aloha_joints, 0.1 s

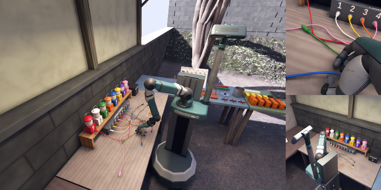R joints 53 64 134 -65 43, 331 -301 765, 49 3 -87, 7 -100 1, 11, tips 17 29 107, 18 65 108, 7 44 74. Torso joints 688. Base. Camera 1144 123 1752, -77 -38 -51, -45 89 2
[0.922, 1.119, 2.344, -1.130, 0.754, 0.11, 0.017, 0.029, 0.107, 0.018, 0.065, 0.108, 0.007, 0.044, 0.074, 0.688, 0.000, 0.000, 0.000]

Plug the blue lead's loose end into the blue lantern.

[0.882, 1.047, 2.371, -1.085, 0.757, 0.11, 0.018, 0.029, 0.107, 0.018, 0.065, 0.108, 0.007, 0.044, 0.074, 0.688, 0.000, 0.000, 0.000]
